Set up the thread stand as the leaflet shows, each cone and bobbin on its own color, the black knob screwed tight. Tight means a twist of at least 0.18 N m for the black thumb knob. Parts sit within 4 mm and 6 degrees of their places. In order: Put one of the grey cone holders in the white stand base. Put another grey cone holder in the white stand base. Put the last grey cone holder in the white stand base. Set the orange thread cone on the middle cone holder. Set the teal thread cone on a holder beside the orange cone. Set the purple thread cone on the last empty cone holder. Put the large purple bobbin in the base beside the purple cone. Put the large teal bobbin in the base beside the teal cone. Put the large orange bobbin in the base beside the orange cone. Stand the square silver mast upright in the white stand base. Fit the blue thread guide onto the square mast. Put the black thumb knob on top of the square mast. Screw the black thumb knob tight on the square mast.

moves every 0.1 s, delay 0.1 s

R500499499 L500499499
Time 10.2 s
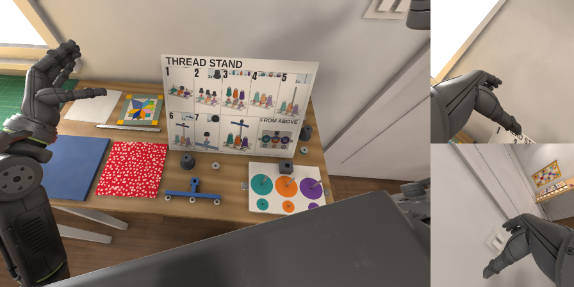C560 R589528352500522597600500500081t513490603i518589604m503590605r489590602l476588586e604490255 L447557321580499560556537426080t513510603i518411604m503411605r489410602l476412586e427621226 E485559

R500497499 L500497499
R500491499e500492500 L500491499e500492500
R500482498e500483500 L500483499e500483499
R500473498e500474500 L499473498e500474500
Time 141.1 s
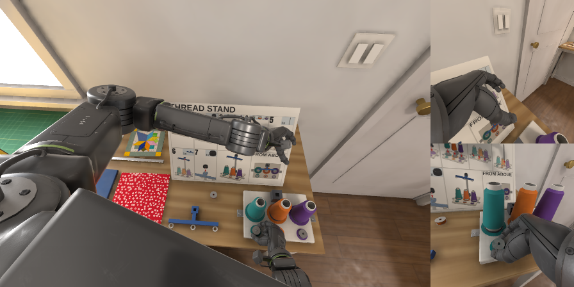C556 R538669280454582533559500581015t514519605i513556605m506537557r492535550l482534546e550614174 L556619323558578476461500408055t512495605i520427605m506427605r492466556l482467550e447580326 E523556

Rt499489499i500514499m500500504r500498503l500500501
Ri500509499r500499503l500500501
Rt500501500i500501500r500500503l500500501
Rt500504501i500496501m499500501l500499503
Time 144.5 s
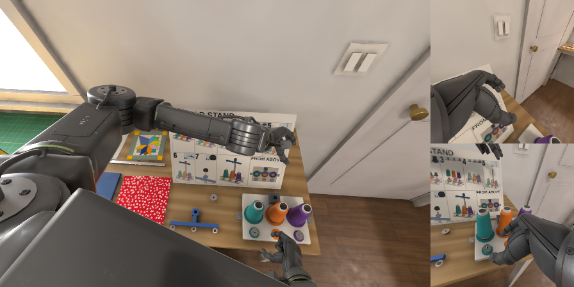C556 R542656269455582535562501578026t513513605i512566605m505537562r492534555l482533550e552604162 L556619323558578476461500408055t512495605i520427605m506427605r492466556l482467550e447580326 E523556

hold
R499499499
L500499499
hold
B500501499
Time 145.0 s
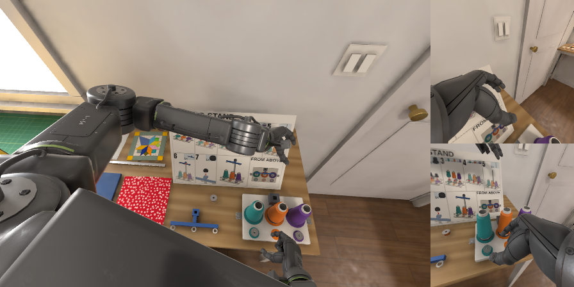C556 R542656269455582535562501578026t513513605i512566605m505537562r492534555l482533550e552604161 L556619323558578476462500408055t512495605i520427605m506427605r492466556l482467550e447580326 E523556

B497505491
B493513477
B488522460
B484531446
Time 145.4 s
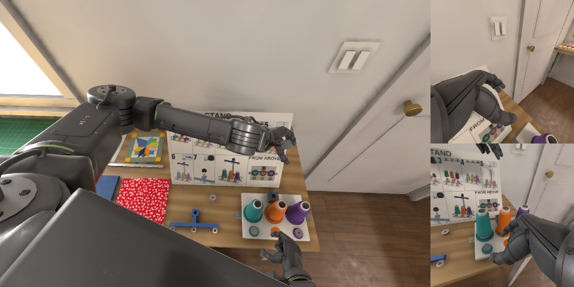C556 R541656269454582535562501578026t513513605i512566605m505537562r492534555l482533550e553604162 L555619323557578476462500408055t512495605i520427605m506427605r492466556l482467550e445580325 E523556

B481537436
B479541429
B479543425
B479543425
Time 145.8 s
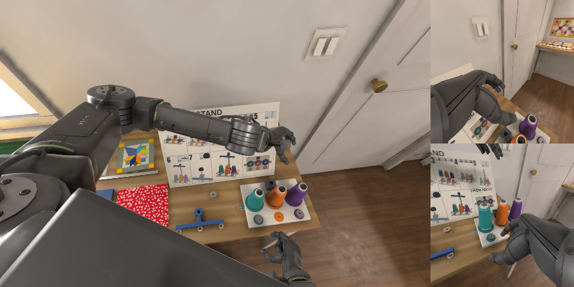C556 R542655269455582536562500578026t513513605i512566605m505537562r492534555l482533550e556604164 L556619323558578476461500408055t512495605i520427605m506427605r492466556l482467550e447580325 E523556

B480540429
B482535438
B486529449
B490521464
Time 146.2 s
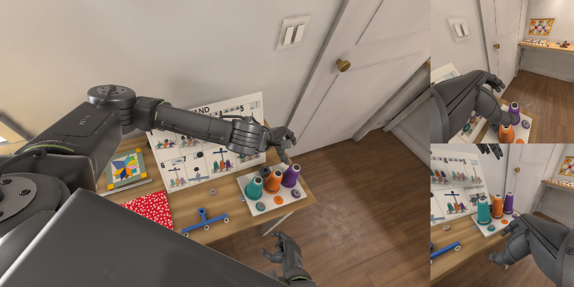C556 R543655269455582535562500578026t513513605i512566605m505537562r492534555l482533550e556604163 L556619323558578476461500408055t512495605i520427605m506427605r492466556l482467550e448580325 E523556

B494511480
hold
hold
hold
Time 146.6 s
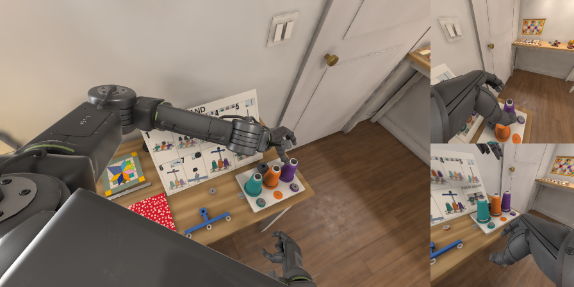C556 R543655269455582535562501578026t513513605i512566605m505537562r492534555l482533550e553604161 L556619323558578476462500408055t512495605i520427605m506427605r492466556l482467550e448580326 E523556

hold
hold
R498499499
hold
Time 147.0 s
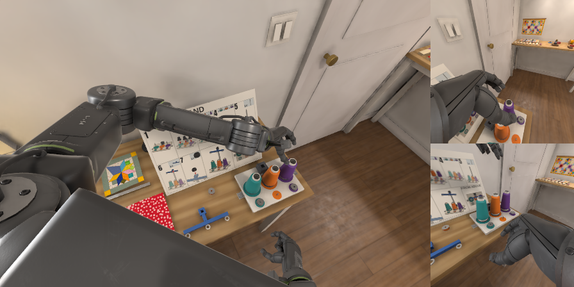C556 R542655269455582535562501578026t513513605i512566605m505537562r492534555l482533550e552604161 L556619323558578476462500408055t512495605i520427605m506427605r492466556l482467550e447580326 E523556

L500500499
hold
hold
hold
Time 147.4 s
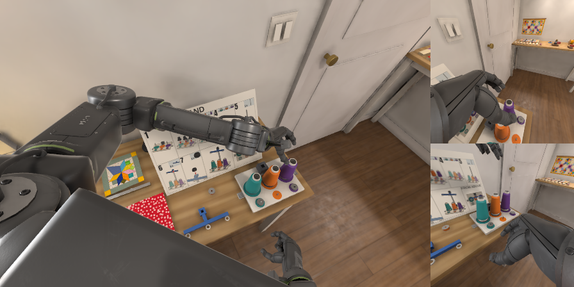C556 R542655269455582535562501578026t513513605i512566605m505537562r492534555l482533550e552604161 L556619323558578476461500408055t512495605i520427605m506427605r492466556l482467550e447580326 E523556

R490504510500497500500
R481508521500495499500
R469514536500491499500
R461518546500488499500e500536549
R455520553500486498500e508539559
